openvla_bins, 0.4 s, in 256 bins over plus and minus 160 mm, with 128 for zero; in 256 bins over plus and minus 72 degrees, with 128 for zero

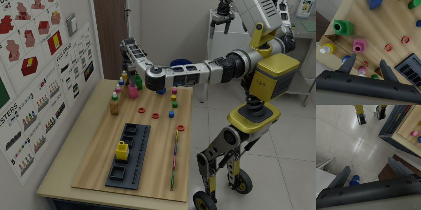R 360 -418 1458, -2 77 64, -82 35 -45, 110. L -143 -132 1326, -1 77 64, 36 60 -72, 70. Base. Camera 899, 2 -77 -64

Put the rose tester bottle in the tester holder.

128 128 128 128 128 128 255 128 118 156 127 127 127 161 128 128 128
